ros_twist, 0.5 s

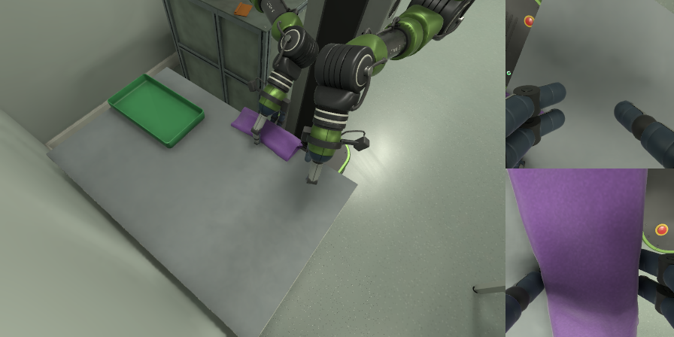R 338 29 8, 17 0 -99, -99 -1 -17, 68, tips 0 -44 145, 12 41 147, -12 41 147. L 407 206 87, 0 0 -100, 91 42 0, 38, tips 0 28 146, 12 -27 147, -12 -27 146. Base. Camera 730 287 619, -39 -30 -87, -62 78 0

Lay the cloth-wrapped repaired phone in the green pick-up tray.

right_twist: {linear: {x: -0.004, y: 0.001, z: 0.007}, angular: {x: 0.00, y: 0.14, z: 0.00}}
right_gripper: {position: 0.047}
right_thumb: {thumb_x: 0.000, thumb_y: 0.007, thumb_z: 0.000}
right_index: {index_x: 0.000, index_y: -0.013, index_z: 0.000}
right_middle: {middle_x: 0.000, middle_y: -0.015, middle_z: 0.000}
left_twist: {linear: {x: 0.000, y: 0.000, z: 0.000}, angular: {x: 0.00, y: 0.00, z: 0.00}}
left_gripper: {position: 0.039}
left_thumb: {thumb_x: 0.000, thumb_y: 0.000, thumb_z: 0.000}
left_index: {index_x: 0.000, index_y: 0.000, index_z: 0.000}
left_middle: {middle_x: 0.000, middle_y: 0.000, middle_z: 0.000}
cmd_vel: {linear: {x: 0.000, y: 0.000}, angular: {z: 0.000}}
